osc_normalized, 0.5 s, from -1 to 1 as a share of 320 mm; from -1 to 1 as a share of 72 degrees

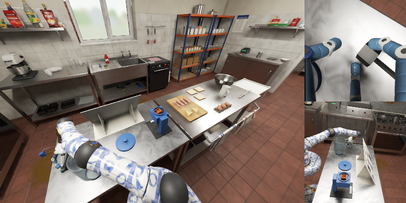R 478 437 52, -48 33 -82, 88 11 -47, 50, tips 0 -34 146, 28 16 146, -28 16 146. Base. Camera 15 108 714, 69 -39 -61, -49 -87 0

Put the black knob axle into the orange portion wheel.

[0.001, 0.016, -0.052, 0.000, 0.000, 0.000, 0.21, 0.000, -0.004, 0.002, 0.005, 0.002, 0.001, -0.005, 0.002, 0.001, 0.000, 0.000, 0.000]
